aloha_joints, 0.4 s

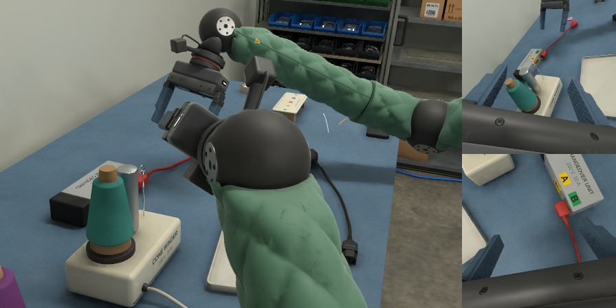R joints 50 44 -27 83 -100 90 -48, 915 -413 140, 26 51 -82, 92 -39 5, 104. L joints 51 33 -43 115 -113 50 -37, 784 -29 272, 44 -84 -32, -80 -20 -57, 84. Torso joints 666. Camera 646 565 529, 15 -90 -40, -98 -19 5
[0.889, 0.570, -0.748, 2.015, -1.975, 0.879, -0.649, 0.76, 0.864, 0.770, -0.465, 1.453, -1.748, 1.563, -0.830, 0.95, 0.666]

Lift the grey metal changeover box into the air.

[0.942, 0.520, -0.811, 1.985, -2.041, 0.926, -0.683, 0.76, 1.084, 0.616, -0.664, 1.147, -1.873, 1.668, -1.011, 0.95, 0.666]
